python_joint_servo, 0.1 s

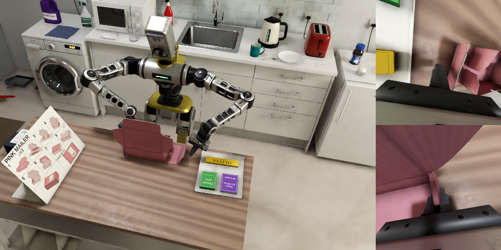R joints 102 28 -124 117 -130 62 101, 463 -94 30, 53 3 -85, 6 -100 0, 9. L joints 65 76 -77 112 -86 61 37, 408 269 35, 16 -39 -91, 5 -91 40, 0. Torso joints 430. Base. Camera 1682 557 1373, -73 -18 -65, -26 96 3
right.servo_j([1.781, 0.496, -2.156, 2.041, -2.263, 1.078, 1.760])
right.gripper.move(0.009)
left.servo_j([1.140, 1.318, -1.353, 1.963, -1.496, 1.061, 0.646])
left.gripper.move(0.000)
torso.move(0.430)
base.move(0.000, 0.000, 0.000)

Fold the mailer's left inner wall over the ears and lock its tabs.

right.servo_j([1.765, 0.492, -2.164, 2.041, -2.302, 1.081, 1.784])
right.gripper.move(0.007)
left.servo_j([1.079, 1.307, -1.359, 1.930, -1.415, 0.950, 0.568])
